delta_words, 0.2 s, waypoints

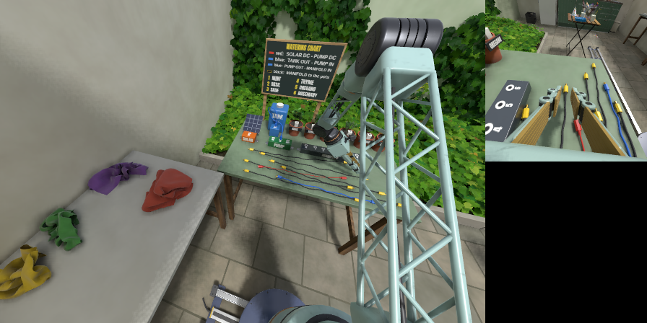R 666 706 616, 71 64 -30, -38 0 -92, 27. Base. Camera 782, 0 73 69, 100 0 0

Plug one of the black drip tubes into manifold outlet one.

R right 27 down 25 near 12 tipnear 2 ccw 2 tipright 6 B500500500
